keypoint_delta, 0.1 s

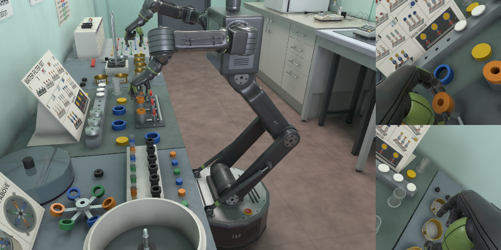R -284 394 1650, 0 100 0, -99 0 -17, 31, tips 15 15 124, 15 79 126, 6 44 74, -10 40 66, -21 39 59. L -217 556 1309, -2 100 -1, 98 2 17, 30, tips 15 -23 124, 24 -68 125, 6 -68 125, -10 -42 56, -22 -42 51. Base. Camera 1409, 0 47 88, 100 -1 0

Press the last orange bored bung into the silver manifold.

R500500500496500499505500501t500500500m500500500r500500500l500500499 L501501500485500498514501503t502480495i499510497m500508497r500500500l500500500 B500500500
